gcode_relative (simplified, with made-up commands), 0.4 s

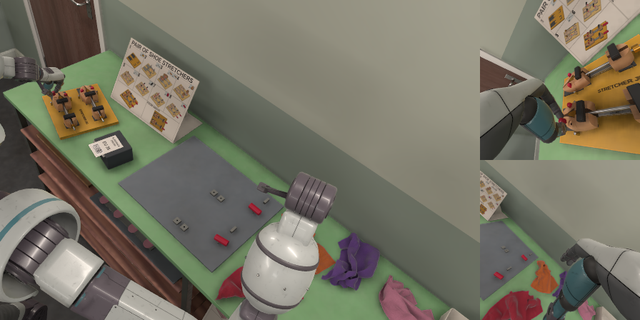R 466 -672 458, 0 0 -100, 100 0 0, 119, tips 21 -14 152, 30 130 154, 6 130 155. L 766 525 91, 7 33 -94, -100 6 -5, 1, tips 22 -43 153, 24 -73 155, 9 -56 78. Base. Camera -177 -718 1303, 64 22 -74, 45 -88 13

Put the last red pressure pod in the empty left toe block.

T2 G91 G1 X-0.6 Y0.2 Z-2.1 A0.0 B0.0 C0.0 S0.0
T2 M100 (thumb) 2.1 0.7 0.1
